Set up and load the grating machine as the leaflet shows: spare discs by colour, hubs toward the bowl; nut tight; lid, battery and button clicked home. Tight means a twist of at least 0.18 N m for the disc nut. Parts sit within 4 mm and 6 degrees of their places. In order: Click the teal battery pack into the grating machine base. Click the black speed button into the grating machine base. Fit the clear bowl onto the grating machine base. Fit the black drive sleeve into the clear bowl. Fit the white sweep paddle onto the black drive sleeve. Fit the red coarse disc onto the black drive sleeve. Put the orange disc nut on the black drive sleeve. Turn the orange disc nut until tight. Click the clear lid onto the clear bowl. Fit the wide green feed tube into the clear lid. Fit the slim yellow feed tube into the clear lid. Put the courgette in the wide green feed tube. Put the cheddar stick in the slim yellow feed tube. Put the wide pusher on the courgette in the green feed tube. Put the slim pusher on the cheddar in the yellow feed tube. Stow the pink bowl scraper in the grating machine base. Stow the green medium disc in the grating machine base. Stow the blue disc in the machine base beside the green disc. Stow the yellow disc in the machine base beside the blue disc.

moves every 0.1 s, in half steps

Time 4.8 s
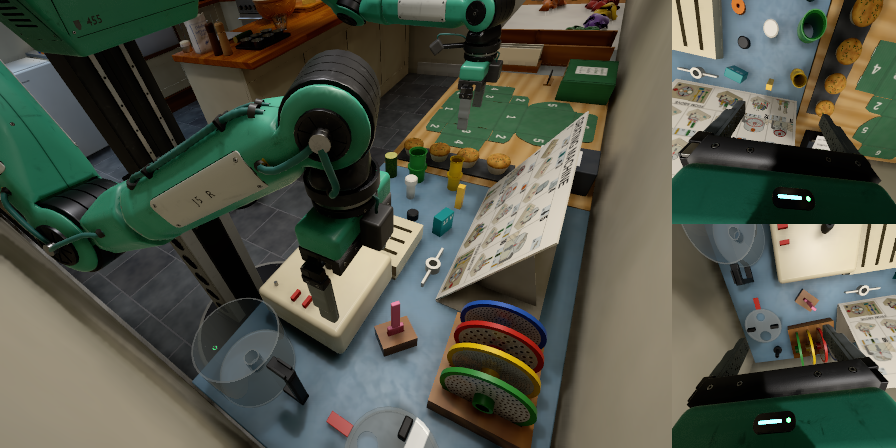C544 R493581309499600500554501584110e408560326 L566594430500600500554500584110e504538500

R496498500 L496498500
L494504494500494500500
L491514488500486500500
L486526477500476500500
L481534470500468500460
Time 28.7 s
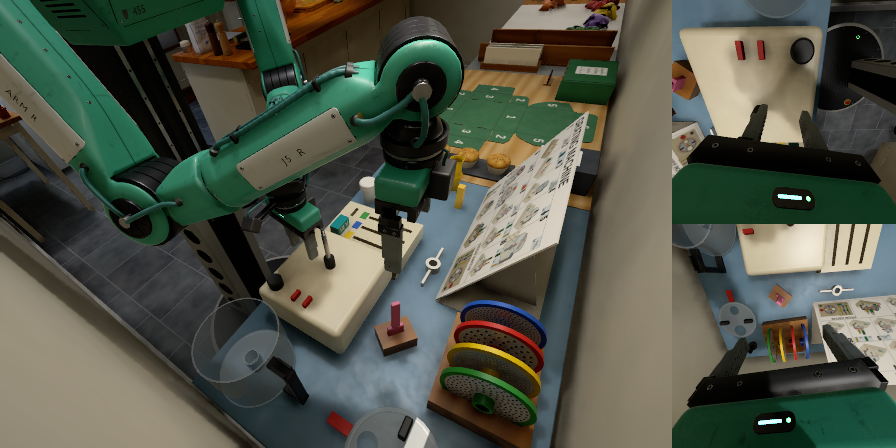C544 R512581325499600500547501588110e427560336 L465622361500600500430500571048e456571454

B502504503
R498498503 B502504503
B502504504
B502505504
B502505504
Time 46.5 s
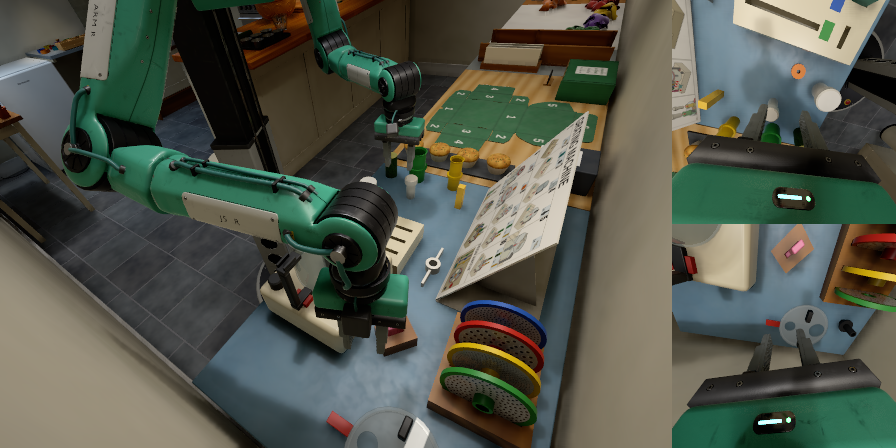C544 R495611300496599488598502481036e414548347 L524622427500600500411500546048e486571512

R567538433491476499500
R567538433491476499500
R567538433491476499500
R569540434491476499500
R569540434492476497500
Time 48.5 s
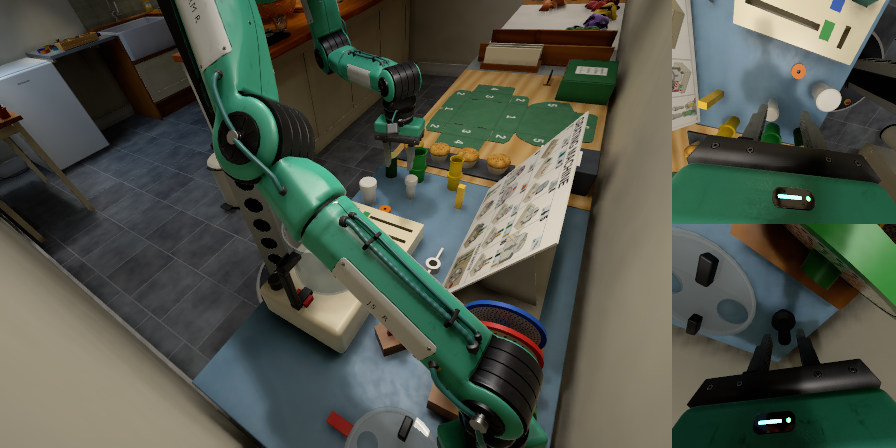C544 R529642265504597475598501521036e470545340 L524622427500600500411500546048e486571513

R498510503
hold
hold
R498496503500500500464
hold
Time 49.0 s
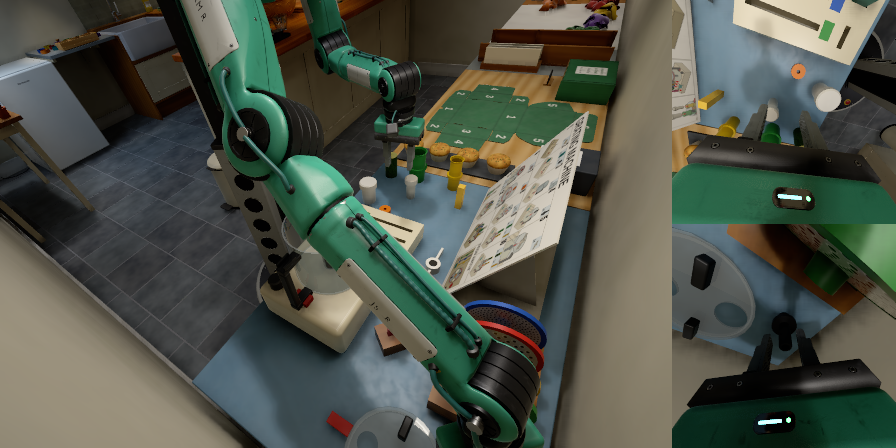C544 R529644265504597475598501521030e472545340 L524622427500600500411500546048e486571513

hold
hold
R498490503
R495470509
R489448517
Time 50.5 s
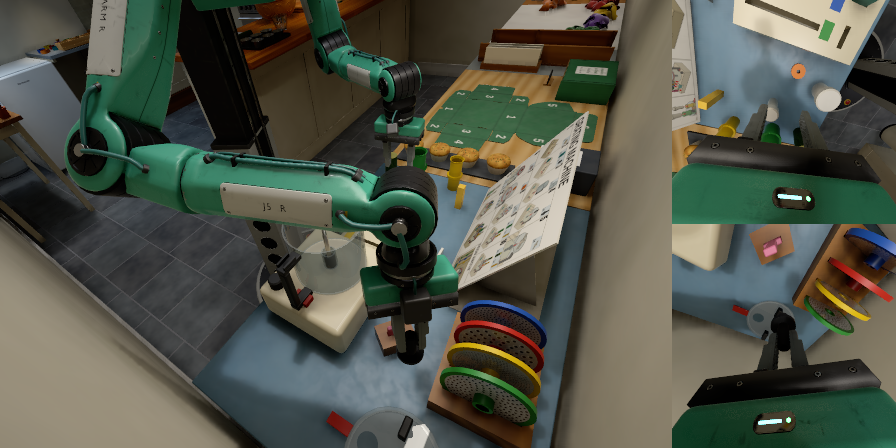C544 R508608302502596473599501510017e418546343 L524622427500600500411500546048e486571512

R453436584502510501500
R452436585502510501500
R450438584500508500500
R450438584500508500500e453492523
R450440584502508501500
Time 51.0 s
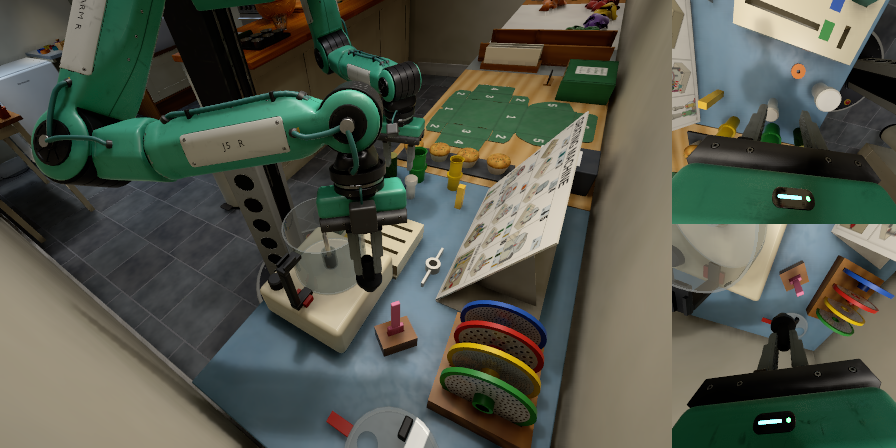C544 R496591324500596473600501503017e404545349 L524622427500600500411500546048e486571512

R451444587502508501500
R448462592500510500500
R445482597500510500500
R447506594500508500500e454502552
R452522585502508501500e458500549
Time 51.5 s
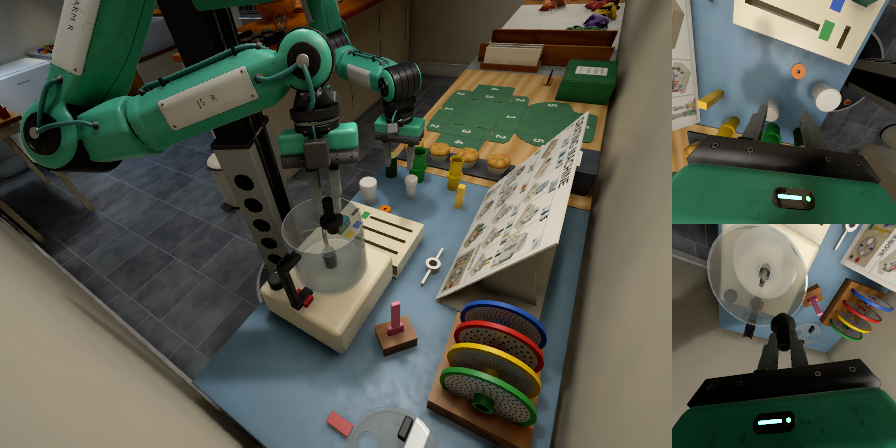C544 R483584348498596473600501495017e392545361 L524622427500600500411500546048e487571512

R463530564502506501500
R476528542500504500500
R487518520
hold
hold
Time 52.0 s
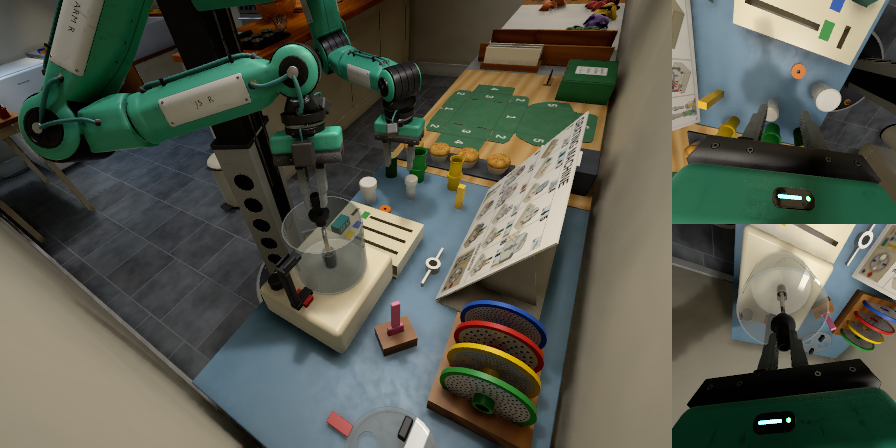C544 R477590357497596474600501492017e386545368 L524622427500600500411500546048e487571512

hold
R501508503499500502500
R501518506
R500522504
R499518502
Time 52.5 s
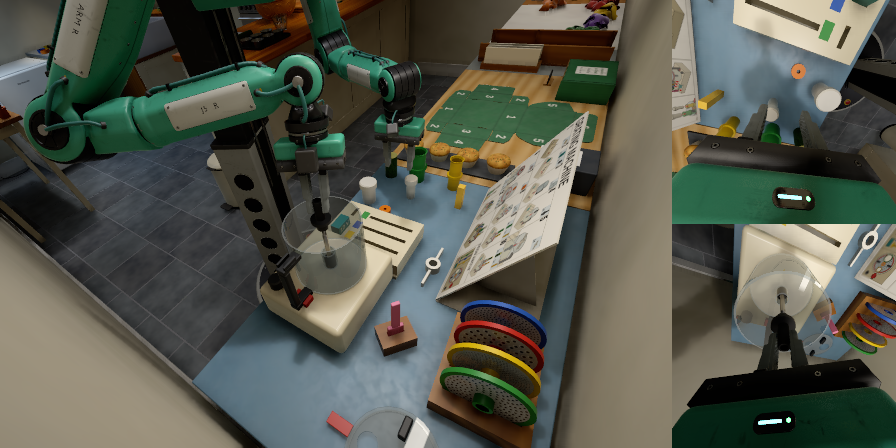C544 R477594357496596473600502492017e387546369 L524622427500600500411500546048e487571512

R499516502500500500500
R499516502
hold
hold
R498498503
hold
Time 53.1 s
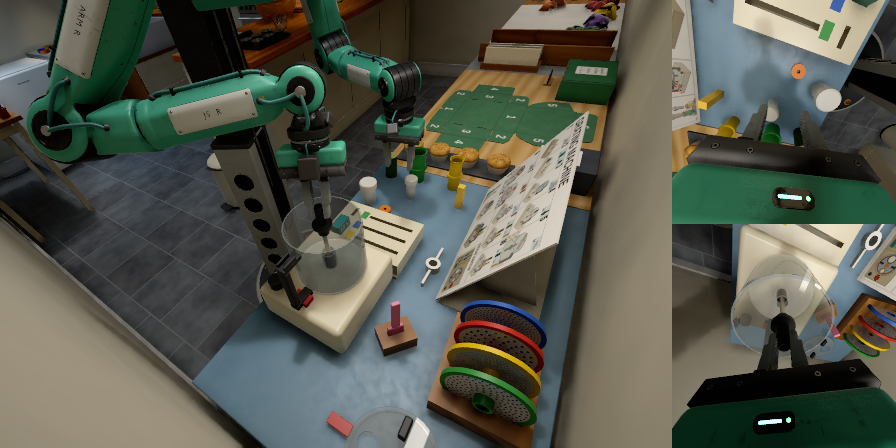C544 R477596357496596473600502492017e387546369 L524622427500600500411500546048e487571512

hold
hold
R499518502e501500498
R499540502e501502503
R499562502e501506510
R498570503e503508514
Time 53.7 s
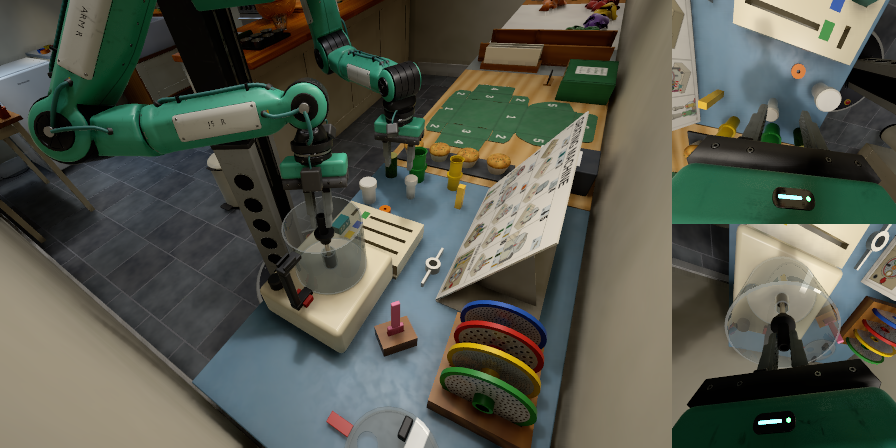C544 R477604357496596473600502492017e387547370 L524622427500600500411500546048e487571512

R498560503
R498542503
R497520501
R499504502500500500519
hold
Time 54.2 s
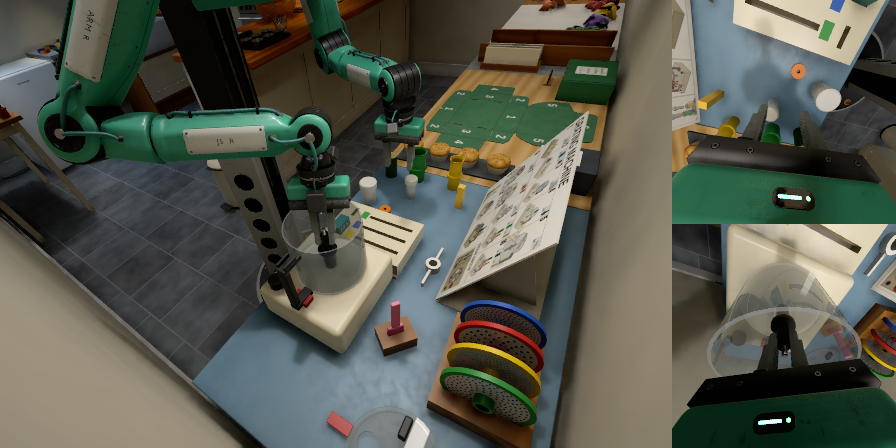C544 R477614357496596473600502492025e388548373 L524622427500600500411500546048e487571512

hold
hold
R498494503 L499498506
R498474503 L504498524
R502448504 L510498544
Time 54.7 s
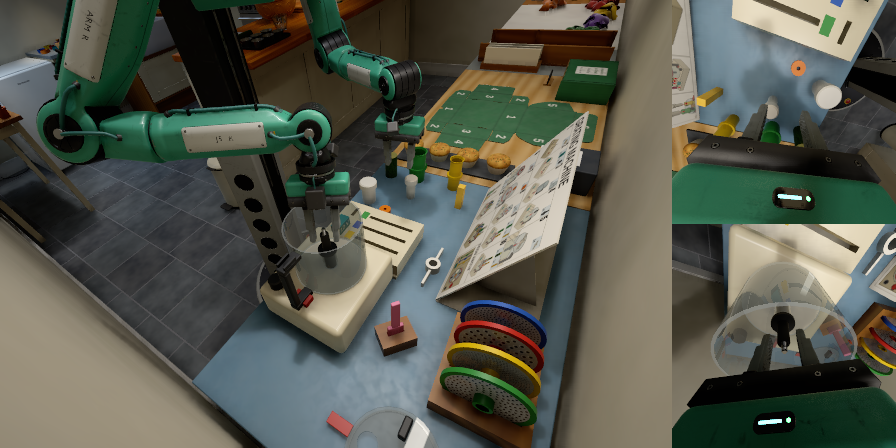C544 R477611357496596473600502492036e387548372 L524622430500600500411500546048e486572514

R518428504500498500500e514500478 L515498568
R538420507e535514470 L514498584
R563432513503496499500e566532470 L515500587
R585448515503494499510 L514498579
R600472517503492499500 L512498561
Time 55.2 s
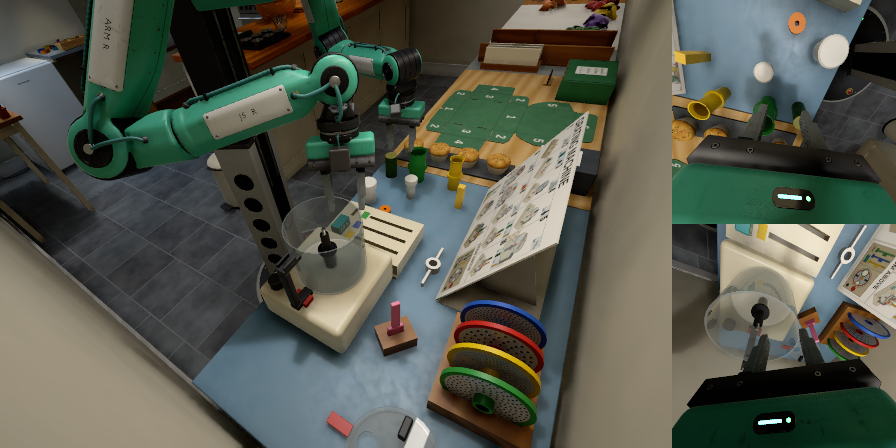C544 R493594360497597474600502496046e400554366 L529622450500600500411500546048e485573530

R603496516503492499500 L505500541
R594524516503492499500 L501500522
R576544514503492499500
R563568513e556520509
R555586513501496498500e546518512
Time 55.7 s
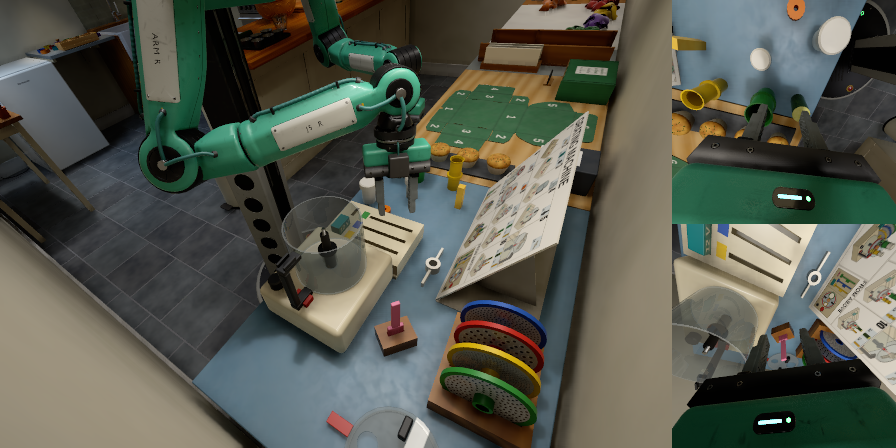C544 R515606363498597476600502502046e423563366 L529622454500600500411500546048e484573535

R552594511501496498500e543518517
R550596510501494498500e544516520
R550596510503496499500e546516521
R550594510503496499500e550516522 L499498502
R548590511501496498500e552514523
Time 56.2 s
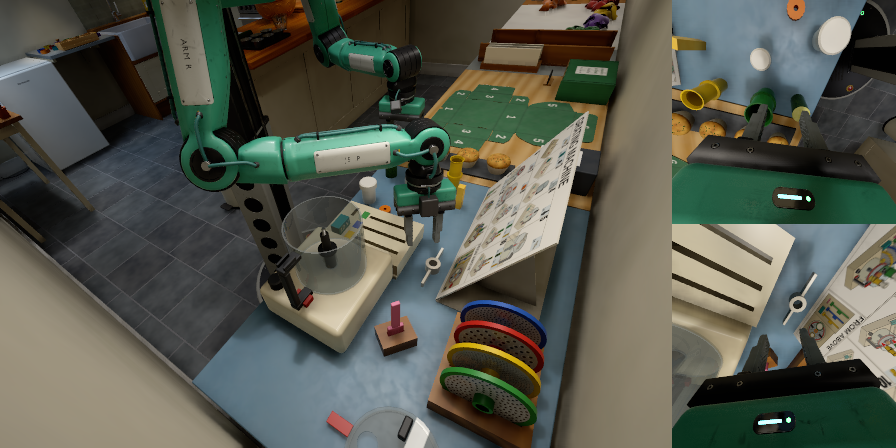C544 R529631365499598478600502506046e435568372 L529622453500600500411500546048e484573535

R541582509501496498500e548512521
R532562508e540508515
R520540505501498498500
R510520504
hold
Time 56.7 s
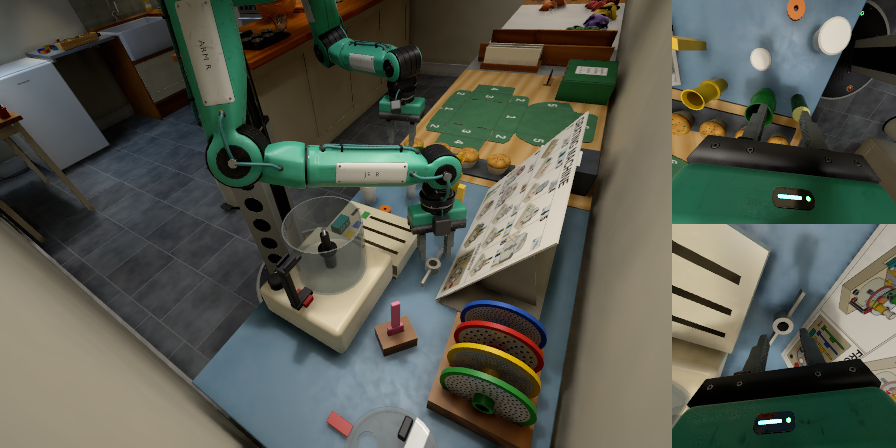C544 R535644366500598479600502507046e444569375 L529622453500600500411500546048e484573535

hold
hold
hold
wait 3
R497520501
R496542500
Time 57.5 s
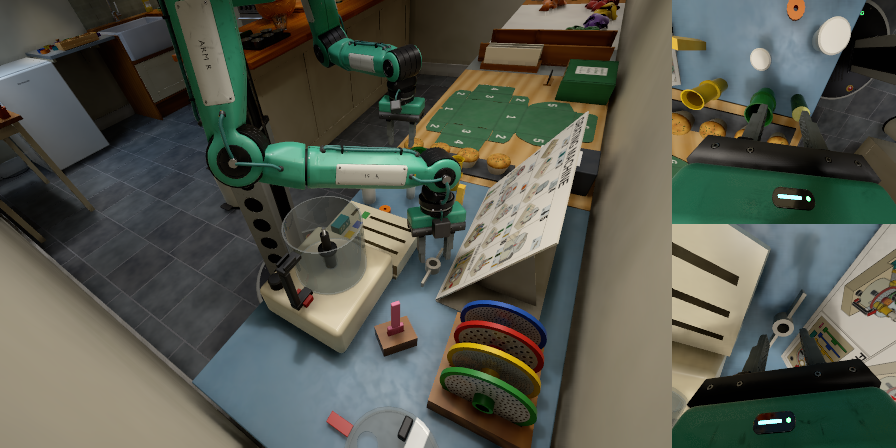C544 R535647366500598479600502507046e445570375 L529622453500600500411500546048e484573535

R496546502
R499536502
R498520503
hold
R497500501
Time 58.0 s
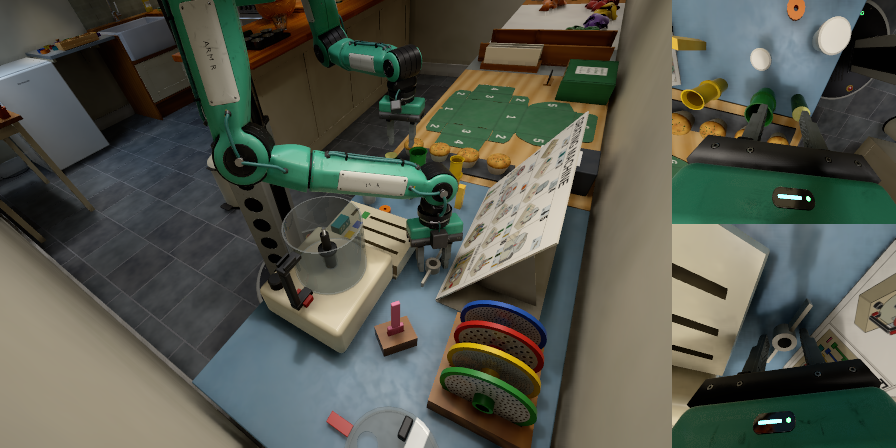C544 R535654366500598479600502507046e446570377 L529622453500600500411500546048e484573535

R497498501500498500460
R499498502500498500460
R499498502500500500460
hold
R499494502
R496474502
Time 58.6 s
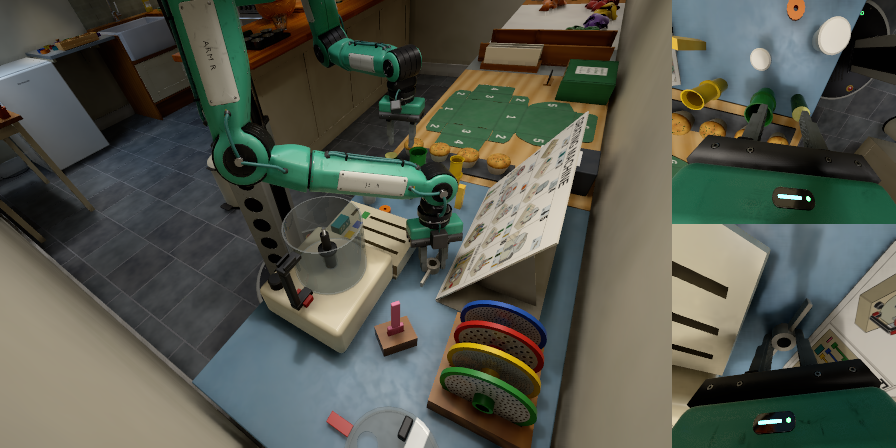C544 R534654366500598479600502508032e446570377 L529622453500600500411500546048e484573535

R493448500
R480424497
R469408497e456488473
R457400494e449484468
R452400494e448482470
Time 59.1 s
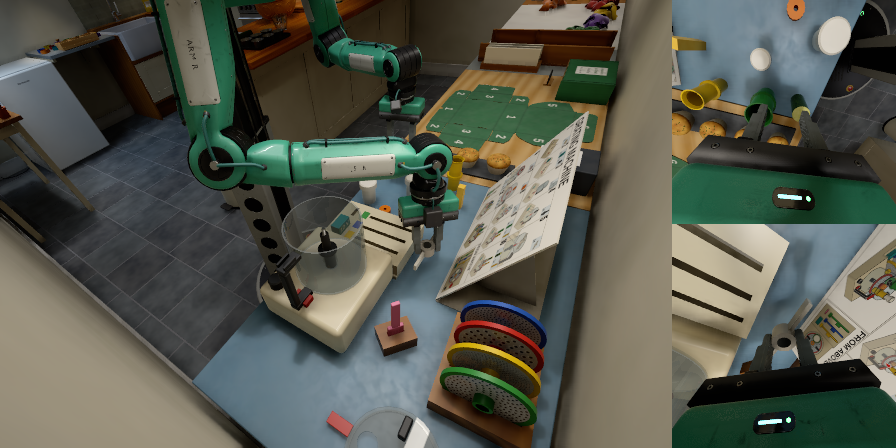C544 R529634365500598479600501508032e436568372 L529622453500600500411500546048e484573535

R449400495e449482473
R449400495e453482473
R449400495e457482474
R449402495e459480475
R448404494e461478476
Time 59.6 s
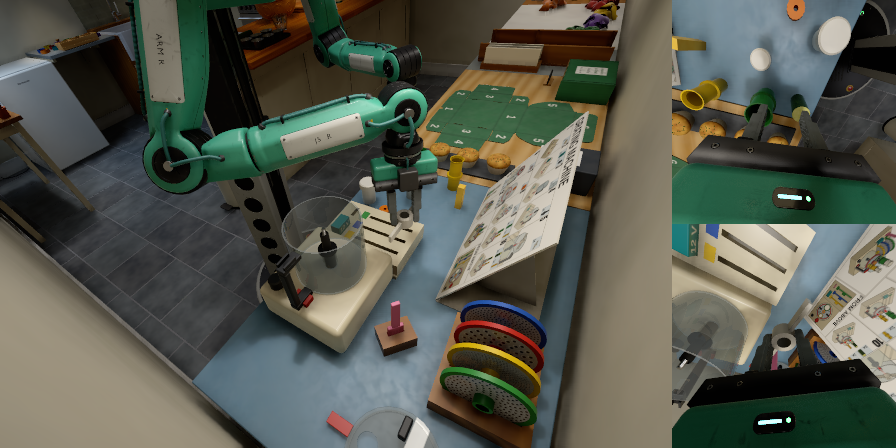C544 R516608363501598479600501508032e424563365 L529622453500600500411500546048e484573535

R443410493500500500500e458476476
R433430491
R421454491
R406478489499500502500
R396498485
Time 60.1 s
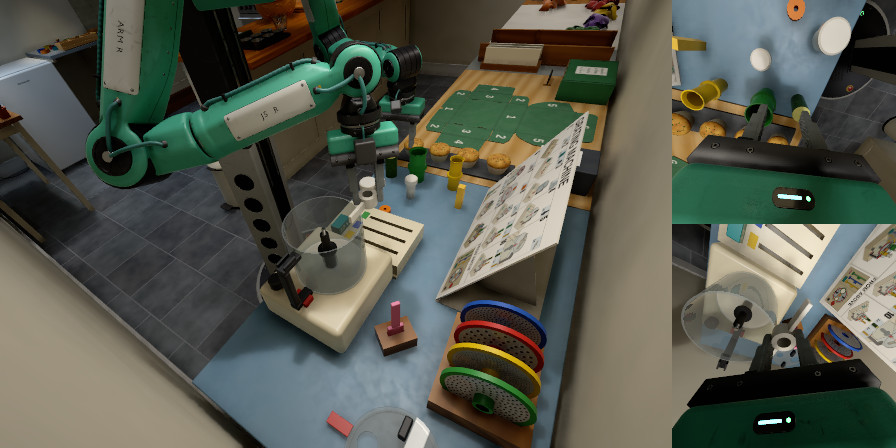C544 R497593360501598479600501509032e406554362 L529622453500600500411500546048e484573535

R398516486
R410526489500498500500e406440512
R438528494e435454509
R464526497
R484516499
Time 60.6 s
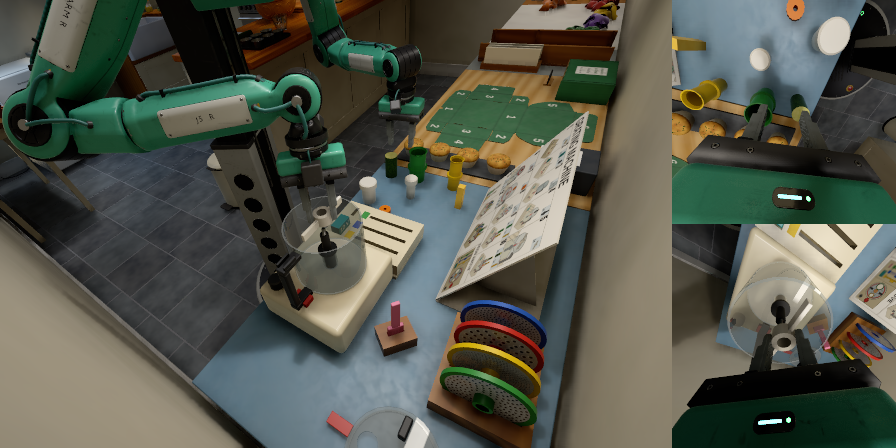C544 R478599357501598479600501510032e385542365 L529622453500600500411500546048e485573535

hold
hold
R498498503
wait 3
R500498504
hold
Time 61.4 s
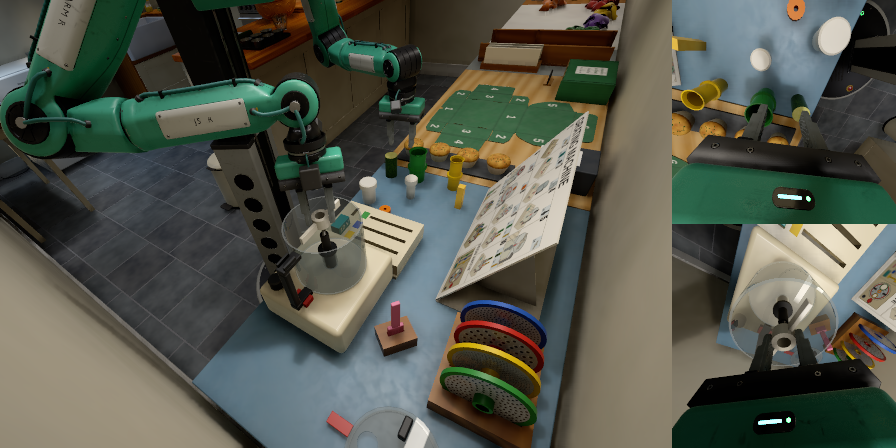C544 R477600358501598479600501510032e384541365 L529622453500600500411500546048e485573535

R498498503
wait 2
R499512502
R499524502499500502500
R499526502
R498522503
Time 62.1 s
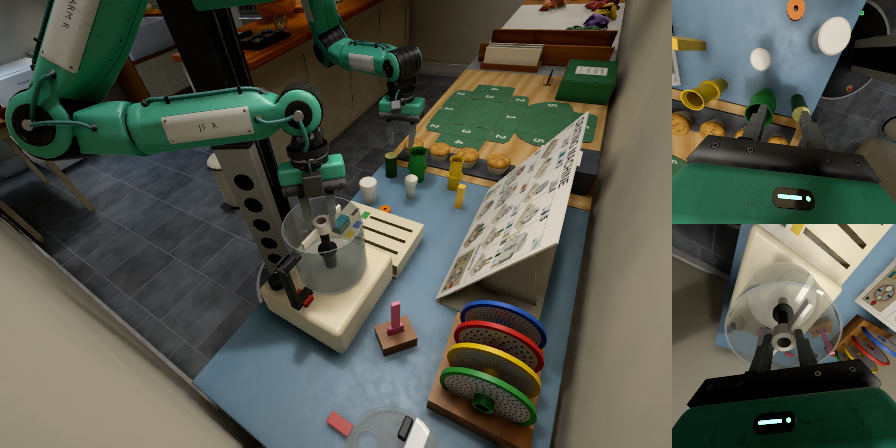C544 R477604357500598479600502510032e385543366 L529622453500600500411500546048e485573535

R496520502
R496516502
R499516502
R499516502
hold
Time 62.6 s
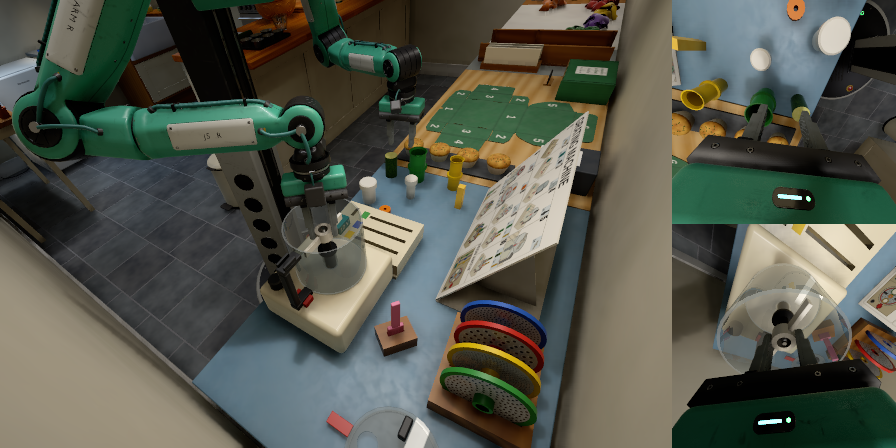C544 R477610357500598479600502510032e385544367 L529622453500600500411500546048e485573535

R498500503
R498498503
hold
R499500502
R499516502
R499530502e504504500
